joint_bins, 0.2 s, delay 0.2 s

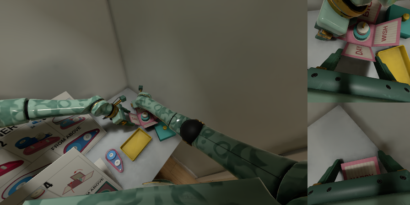R joints 50 -11 -51 44 23 -57 -133, 620 60 16, 58 20 -79, 32 -95 0, 97. L joints 83 42 -112 101 -110 35 -19, 468 109 64, 19 -51 -84, -94 -33 -1, 83. Torso joints 365. Base. Camera 133 -6 597, 64 -5 -77, -8 -100 0

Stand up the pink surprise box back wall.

128 129 128 132 130 123 127 226 128 128 128 128 128 128 128 180 128 128 128 128
